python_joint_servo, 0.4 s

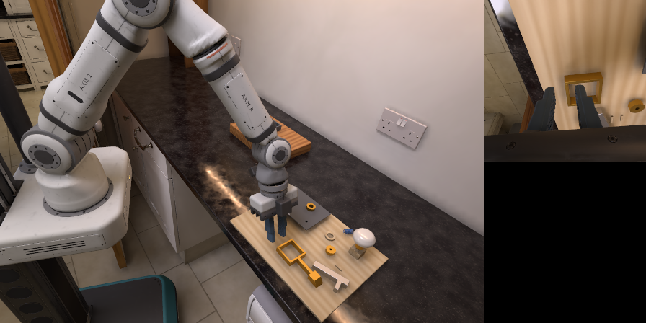R joints 18 33 114 -34 27 -97, 539 -212 64, 9 -29 -95, 95 31 0, 24. Torso joints 578. Base. Camera 306 -626 631, 24 76 -60, 97 -25 7
arm.servo_j([0.311, 0.568, 1.992, -0.585, 0.467, -1.689])
arm.gripper.move(0.024)
torso.move(0.578)
base.move(0.000, 0.000, 0.000)

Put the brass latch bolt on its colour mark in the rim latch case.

arm.servo_j([0.353, 0.628, 1.871, -0.537, 0.501, -1.800])
